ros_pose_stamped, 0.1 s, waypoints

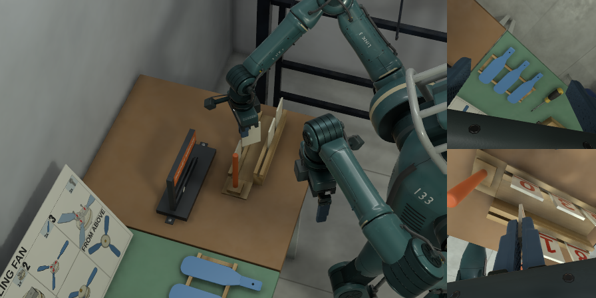R 415 -382 993, -4 -1 -100, 14 -99 0, 4. L 352 13 1251, 0 0 -100, 0 100 0, 110. Base. Camera 698 840 2571, -11 -59 -80, -98 20 -1
right_pose: {position: {x: 0.4150, y: -0.3823, z: 0.9930}, orientation: {x: 0.997, y: 0.072, z: -0.019, w: 0.003}}
right_gripper: {position: 0.0043}
left_pose: {position: {x: 0.3521, y: 0.0135, z: 1.2511}, orientation: {x: 0.000, y: 1.000, z: 0.000, w: 0.000}}
left_gripper: {position: 0.1100}
base: {forward: 0.0000, left: 0.0000, turn_left: 0.000}

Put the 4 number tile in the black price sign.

right_pose: {position: {x: 0.4446, y: -0.4156, z: 0.9980}, orientation: {x: 0.977, y: -0.210, z: -0.027, w: -0.004}}
right_gripper: {position: 0.0000}
left_pose: {position: {x: 0.3523, y: 0.0134, z: 1.2510}, orientation: {x: 0.000, y: 1.000, z: 0.000, w: 0.000}}
base: {forward: -0.0001, left: 0.0001, turn_left: 0.000}
